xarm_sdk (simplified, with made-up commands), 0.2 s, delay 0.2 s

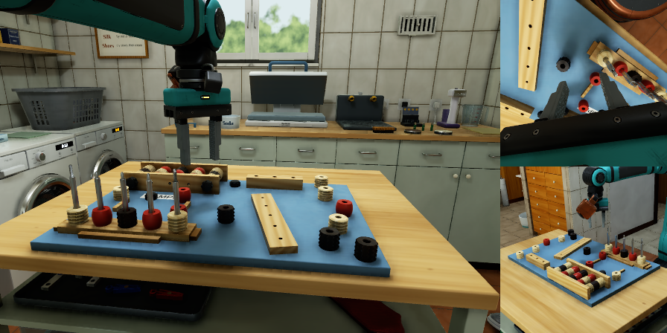R 524 -94 1045, 0 0 -100, -67 74 0, 50. Camera -37 -218 1180, 96 6 -26, 6 -100 0
arm.set_servo_cartesian([524.3, -93.8, 1044.5, -180.0, 0.1, -138.0])
arm.set_gripper_position(388)

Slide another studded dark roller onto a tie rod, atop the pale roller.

arm.set_servo_cartesian([559.5, -134.8, 965.9, -179.8, 0.0, -138.0])
